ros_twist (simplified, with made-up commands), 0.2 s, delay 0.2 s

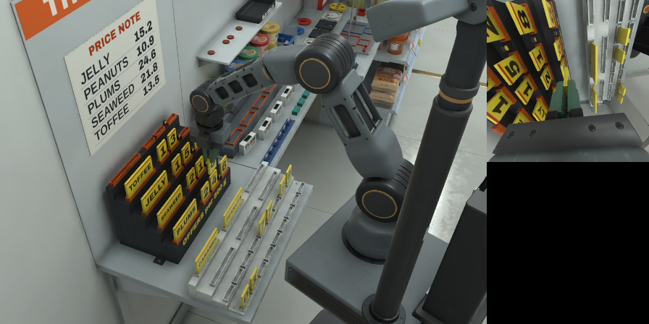R 521 91 1032, 0 0 -100, -95 -32 0, 5. Base. Camera -229 786 1897, 51 -56 -66, -74 -67 0

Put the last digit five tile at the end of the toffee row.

twist: {linear: {x: 0.188, y: -0.089, z: 0.091}, angular: {x: 0.00, y: 0.00, z: 0.00}}
gripper: {position: 0.000}
cmd_vel: {linear: {x: 0.000, y: 0.000}, angular: {z: 0.00}}
